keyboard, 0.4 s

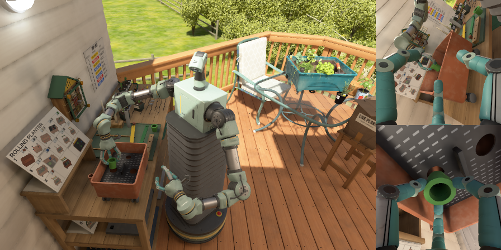R -451 993 933, 8 97 -23, 45 -24 -86, 46, tips 0 -29 146, 29 17 146, -26 15 146. L -119 922 772, -53 0 85, 73 50 46, 67, tips 0 42 146, 36 -21 147, -36 -21 146. Base. Camera 1999, 0 61 79, 100 -1 0

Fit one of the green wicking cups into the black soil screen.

R> f16 x15
